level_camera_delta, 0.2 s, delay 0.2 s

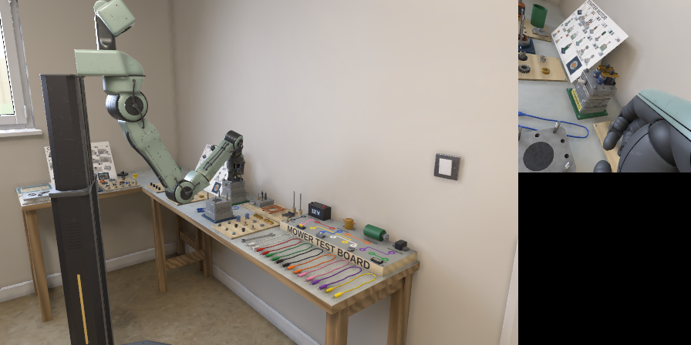R -138 471 1806, -11 99 3, 19 -1 98, 7, tips 22 36 129, 24 73 130, 8 53 89, -14 48 79. Base. Camera 671, 0 23 97, 100 0 0

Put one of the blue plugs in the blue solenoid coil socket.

R472501528495489506493t500506497i501494498m500500498r500500498
